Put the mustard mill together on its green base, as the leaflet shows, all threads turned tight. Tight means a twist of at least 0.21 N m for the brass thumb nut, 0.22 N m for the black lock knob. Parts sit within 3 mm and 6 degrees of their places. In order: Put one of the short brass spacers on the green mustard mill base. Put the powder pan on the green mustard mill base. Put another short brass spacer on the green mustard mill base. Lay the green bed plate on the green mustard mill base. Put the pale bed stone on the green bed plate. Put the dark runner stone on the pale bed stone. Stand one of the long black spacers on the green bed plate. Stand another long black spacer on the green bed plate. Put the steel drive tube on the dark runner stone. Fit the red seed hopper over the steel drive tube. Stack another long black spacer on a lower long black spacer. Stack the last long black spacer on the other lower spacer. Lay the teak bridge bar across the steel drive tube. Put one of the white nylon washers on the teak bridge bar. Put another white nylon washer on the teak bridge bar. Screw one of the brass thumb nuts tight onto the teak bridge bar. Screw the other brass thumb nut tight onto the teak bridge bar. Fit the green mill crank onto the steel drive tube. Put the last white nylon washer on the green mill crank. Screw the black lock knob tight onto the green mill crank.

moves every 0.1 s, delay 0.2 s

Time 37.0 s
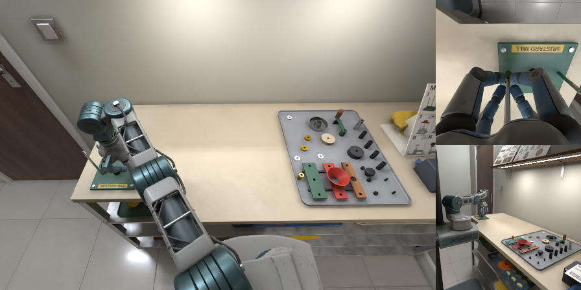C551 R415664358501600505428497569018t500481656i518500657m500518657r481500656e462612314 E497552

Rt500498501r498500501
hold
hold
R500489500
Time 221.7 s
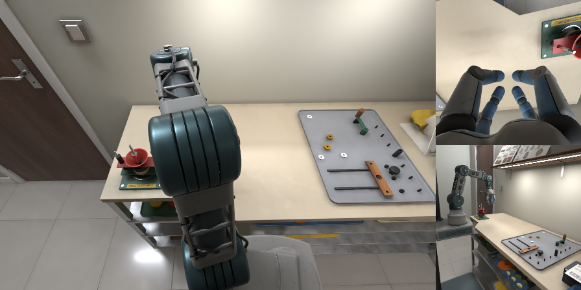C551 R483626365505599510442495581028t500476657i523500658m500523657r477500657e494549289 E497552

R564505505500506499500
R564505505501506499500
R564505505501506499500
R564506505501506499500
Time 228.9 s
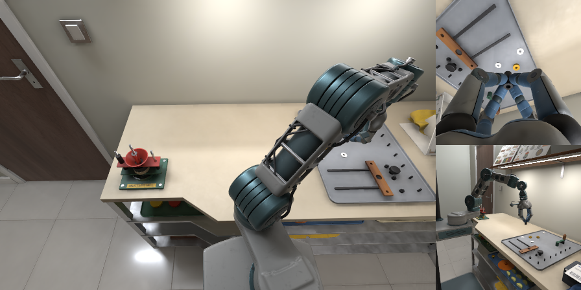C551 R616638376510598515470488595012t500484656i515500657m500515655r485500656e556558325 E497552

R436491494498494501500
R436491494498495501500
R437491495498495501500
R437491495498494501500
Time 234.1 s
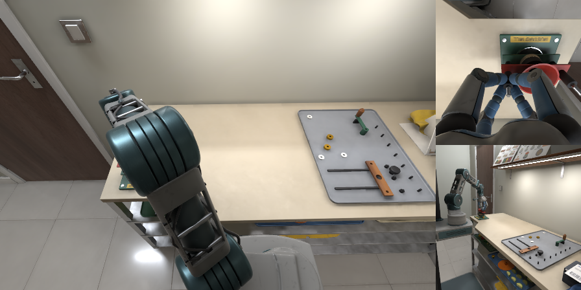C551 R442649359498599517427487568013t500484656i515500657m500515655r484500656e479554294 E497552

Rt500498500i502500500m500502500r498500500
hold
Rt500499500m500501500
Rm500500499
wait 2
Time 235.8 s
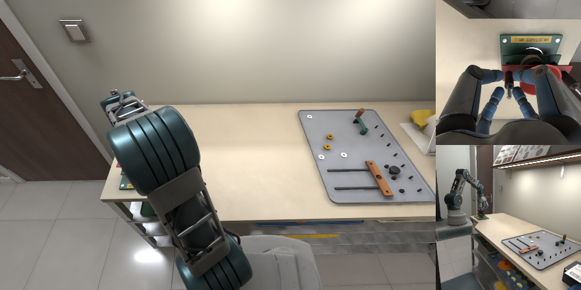C551 R442649359498599517427487568031t500475657i525500657m500525657r475500657e479554294 E497552

R501475500
R503474499i499500499
R510481499500501500500t500487500i511500499m500513500r487500500
R522493500499502500500t500485500i514500499m500515500r485500500
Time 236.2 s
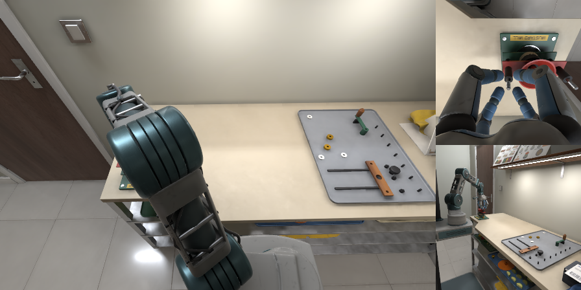C551 R442643359498598517427487568031t500475657i526500658m500525657r475500657e480553292 E497552

R536503500499505501500t500488500i512500500r487500500
R547506500499507501500m500506500e517495490
R554507499499509501500
R555507498499510501500
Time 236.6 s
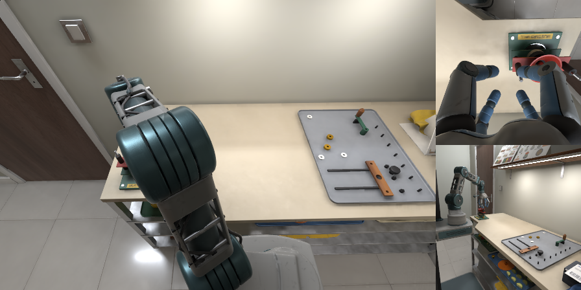C551 R451639359498599517430487570058t500461657i538500657m500538657r462500657e486550289 E497552

R556507499498511501500i501500500
R556507499498511501500
R556508498498511501500
R556508498498512501500
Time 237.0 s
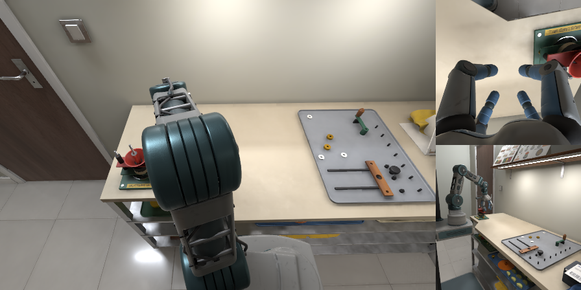C551 R474642359498599515441486580061t500460657i540500657m500540657r459500657e493548285 E497552

R556507498498512501500
R556507499498512501500
R556507499498513501500
R556507499498513501500
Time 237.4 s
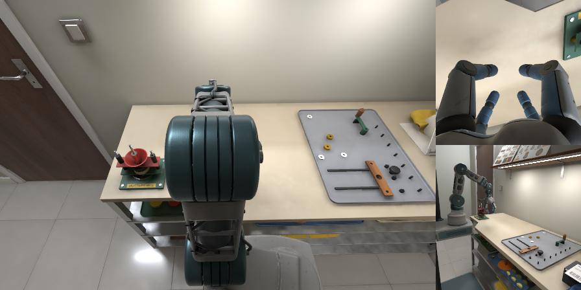C551 R498645358498599513456487589061t500460657i540500657m500540657r459500658e499547286 E497552

R556507499498513501500
R556508498498513501500
R556508499499514500500
R555507499499514500500
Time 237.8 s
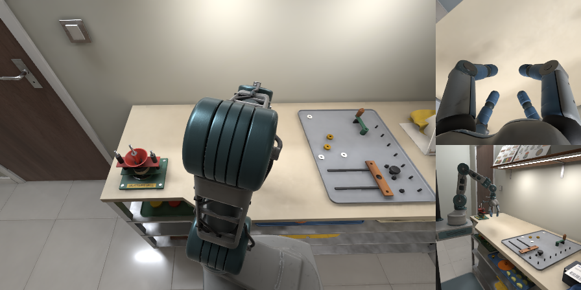C551 R523649358498599511474489596061t500460657i540500657m500540657r459500657e505547292 E497552

R555507499498514501500
R556507499498513501500e527508520
R557507499498513500500e529509521
R555508497499514500500
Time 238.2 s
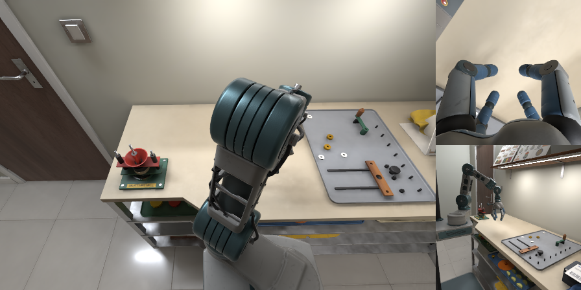C551 R547652357499600509495491599061t500460657i540500657m500540657r459500657e514548301 E497552

R556508499499514500500
R556508499498513500500
R555507498499513500500
R555507499499513500500
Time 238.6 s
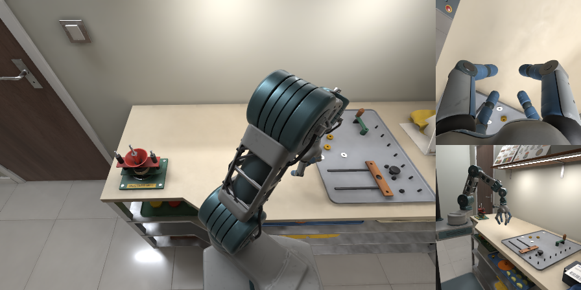C551 R571655356499600507515494599061t500460657i540500657m500540657r459500657e528551310 E497552

R556507499499513500500
R556507499499513500500
R556508499499513500500
R555508498499512499500e540519512
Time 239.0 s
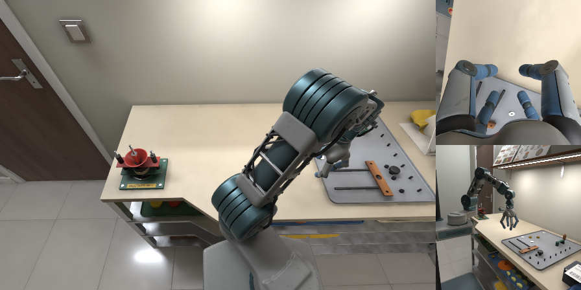C551 R595658356499600504534496594061t500460657i540500657m500540657r459500657e545556318 E497552

R555507498499511499500e540519510
R555507499499511499500e541520510
R556508499499511499500e542521509
R556508499499511499500e543522508
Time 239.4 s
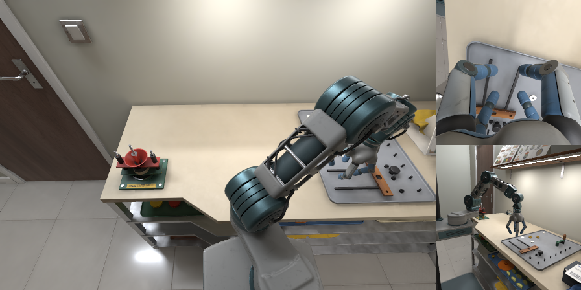C551 R619662355499600502550499586061t500460657i540500657m500540657r459500657e563564324 E497552

R554507499500510499500e544522506
R551507499500509499500e540522504
R542508499500507499500
R529511499500504499500
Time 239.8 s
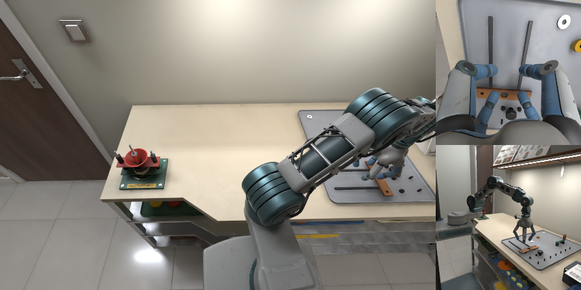C551 R643665355499600500564500577061t500460657i540500657m500540657r459500657e582573327 E497552

R517510500500502499500
hold
R501501500
hold
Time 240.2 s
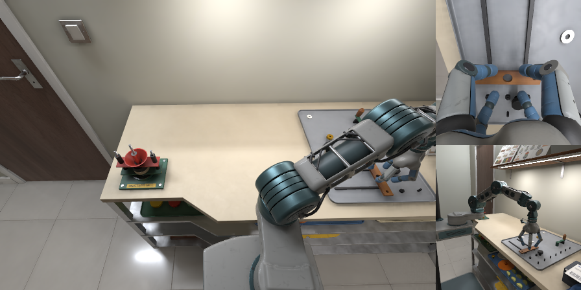C551 R657669354500600499569501572061t500460657i540500657m500540657r459500657e594581329 E497552

hold
R500506499
R500513498
R500516498
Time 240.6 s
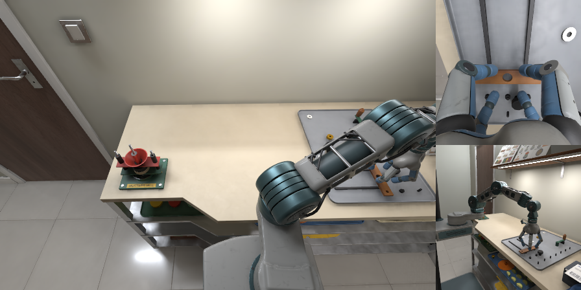C551 R657669354500600500569500572061t500460657i540500657m500540657r459500657e594581328 E497552

R499513499
R499507500
hold
hold
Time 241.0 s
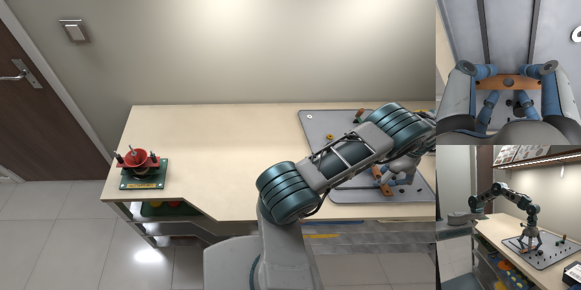C551 R657675354500600500569500572061t500460657i540500657m500540657r459500657e595583329 E497552

Rt500505500i495500500m500495500r506500500
Rt500511500i489500500m500489500r512500500
Rt500505500i496500500m500495500r505500500
Rt500504499i493500498m500492498r508500497
Rt500509496i485500494m500484494r517500493
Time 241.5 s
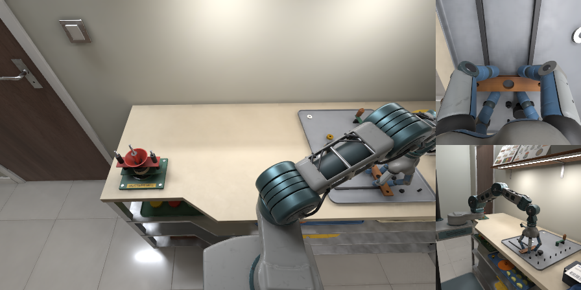C551 R657676354500600500569500572052t500465657i536500657m500536657r464500658e595583329 E497552

Rt500513494i479500491m500478491r522500490
Rm500480491
Rr519500492
hold
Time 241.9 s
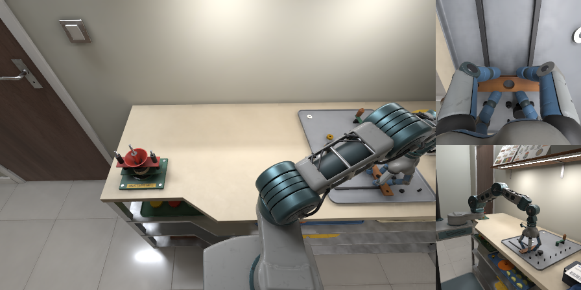C551 R657676354500600500569500572047t500467656i534500657m500533657r467500656e595583329 E497552

hold
R498491500
R493482500500499500500
R480479500500497500500
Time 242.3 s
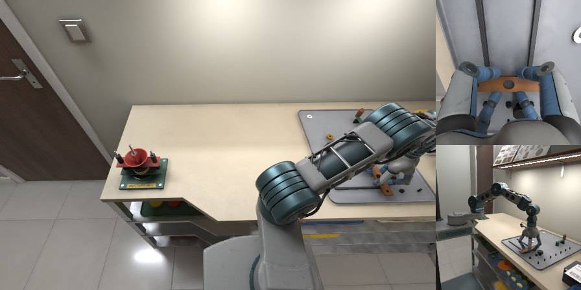C551 R657675354500600500569500572047t500467656i534500657m500533656r467500656e595583329 E497552

R466482501500495500500
R456483501500493500500
R450483501500492501500
R448484501499491501500
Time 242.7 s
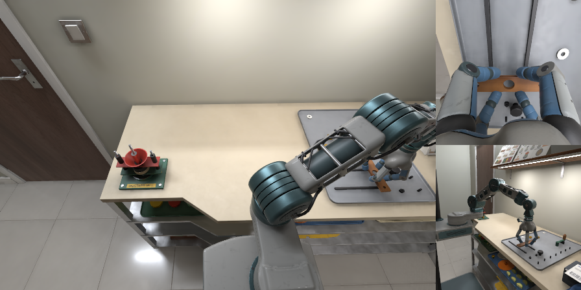C551 R647667354501600500565499576047t500467656i534500657m500533656r467500656e587576328 E497552

R447485502499491501500e455481494
R447484502500490500500
R447484501500490500500
R447484501499490501500
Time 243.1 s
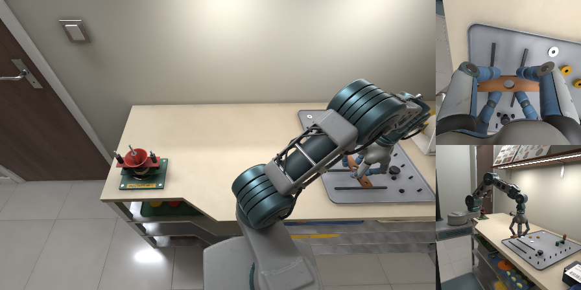C551 R624661355500600500554499584047t500467656i534500657m500533656r467500656e568566325 E497552

R447484502499490501500
R447484502499489501500i480499492r518499493
R448484501499489501500
R448485501499489501500i480499492r518499493
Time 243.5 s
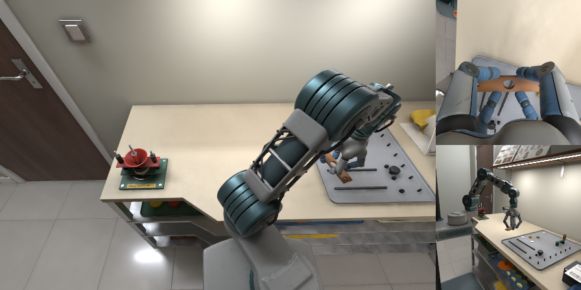C551 R601654355501600501541499591047t500467656i534500657m500533656r467500656e549557320 E497552

R447485502500488501500i480499492r518499493
R447485502500488501500i480499492r518499493
R448485502499488501500i480499492r518498493
R447486502499488500500i480498492r518498493
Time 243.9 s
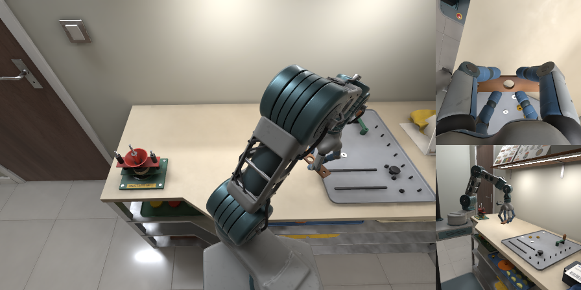C551 R578647356500600501524499597047t500467656i534500657m500533656r467500656e532551313 E497552

R447487502500488500500i480498491m501481492r518498493
R446487501500488501500i480498491m501481492r518498493
R447488501499488501500i480498492m501481492r518498493
R447489502499488501500i480498492m501481492r518498493
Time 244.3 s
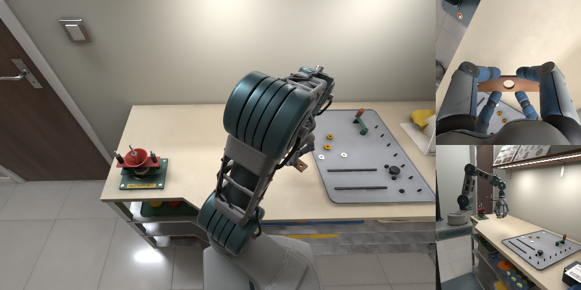C551 R556641356501600501507499600047t500467656i534500656m500533656r467500656e517548304 E497552

R446489502500488501500i480498492m501481492r518498493
R446490502500488501500i480498492m501481492r518498493
R446491501500488500500i480498492m501481492r518498493
R446492502500488500500i480498492m501481492r518498493
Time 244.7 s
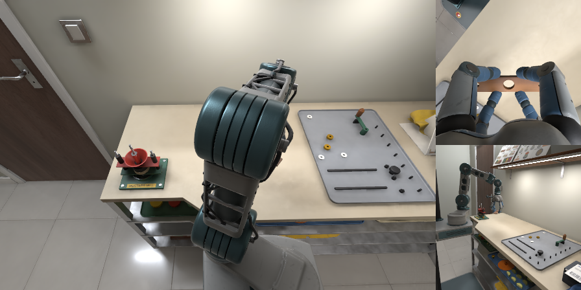C551 R532636357500600500489500599047t500467656i534500656m500533656r467500656e508547295 E497552

R446492502500488501500i480498492m501481492r518498493
R446493502500489501500i480498492m501481492r518498493e488502494
R446494502500489501500i480498492m501481492r518498493
R446494501500488501500i480498492m501481492r518498493
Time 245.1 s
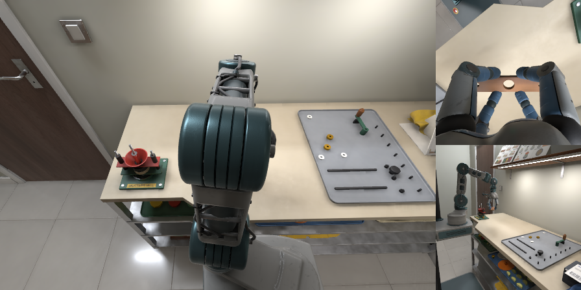C551 R509633357501600500471500596047t500467656i534500656m500533656r467500656e502546289 E497552

R447494502500488501500i480498492m501481492r518498493
R446494502500489501500i480498492m501481492r518497493
R445494501500489500500i480497492m501481492r518497493
R445495502500490500500i480497492m501481492r518497493
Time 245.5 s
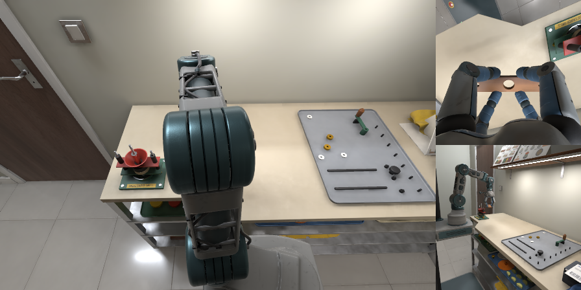C551 R485630358500600500455501589047t500467656i534500656m500533656r467500656e497547289 E497552

R446495502500490501500i480497492m501481492r518497493
R446494502500490501500i480497492m501481492r518497493
R446494502501490501500i480497492m501481492r518497493e478510512
R446495502501491501500i480497492m501481492r518497493
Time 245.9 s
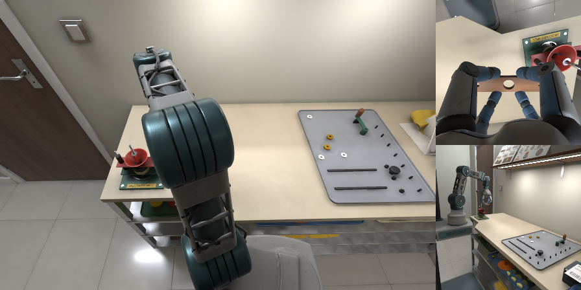C551 R461628358501600499442501582047t500467656i534500656m500533656r467500656e491549293 E497552

R447495501500492501500i480497492m502481492r518497493
R451498502500492501500i480497492m502481492r518497493
R458502502500493501500i480497492m502481492r518497493
R470509501500495501500i480497491m502481492r518497493
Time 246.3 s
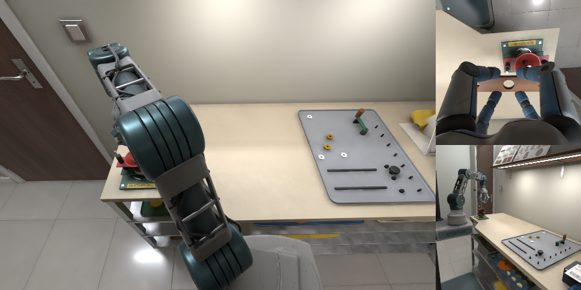C551 R438625359501600500432501573047t500467656i534500656m500533656r467500656e480554299 E497552

R483513502i480497491m502481492r518497493
R494510502i480497491m502481492r518497493
Ri480497492m502481492r518497493
R500500500i480497492m502481492r518497493
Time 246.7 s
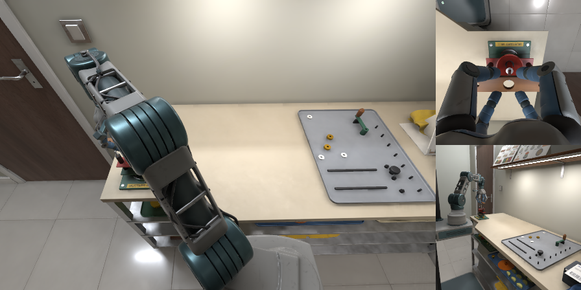C551 R426629359501600499428501569047t500467656i533500656m500533656r467500656e473559305 E497552

Ri480497492m502481492r518497493
R500501500i480497492m502481492r518497493
R501506500i480497492m502481492r518497493
R501511500i480497492m502481492r518497493
